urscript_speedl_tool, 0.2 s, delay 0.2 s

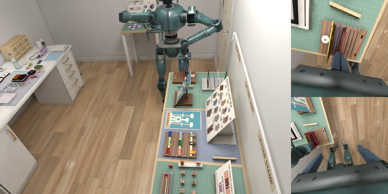R -31 876 1765, 0 100 0, -98 0 17, 110. L 212 1144 1728, -1 100 -5, -98 0 18, 2. Base. Camera 1283, -9 65 76, 99 13 0

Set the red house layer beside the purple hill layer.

speedl(in_tool([0.000, 0.000, 0.000, 0.00, 0.00, 0.00]), a=5) # right
rq_move(0) # right
speedl(in_tool([0.036, -0.001, 0.040, 0.00, -0.29, 0.00]), a=5) # left
rq_move(248) # left
set_base([0.000, 0.000, 0.00])
